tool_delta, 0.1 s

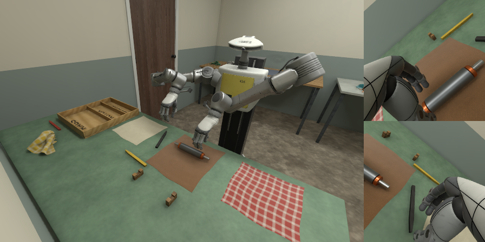R -58 476 877, 0 100 0, -60 0 -80, 38, tips 14 24 134, 25 78 135, 6 78 135, -11 78 132. L 113 506 672, -1 100 0, 68 1 73, 50, tips 13 -18 134, 25 -84 136, 7 -84 136, -12 -85 132. Base. Camera 1410, 1 50 87, 100 -3 0

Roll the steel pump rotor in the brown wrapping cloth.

R501500500500500500501t500500500i500500500m500500500r500500500 L485509494499500503501t500500499i500500500m500500500r500499500 B500500500
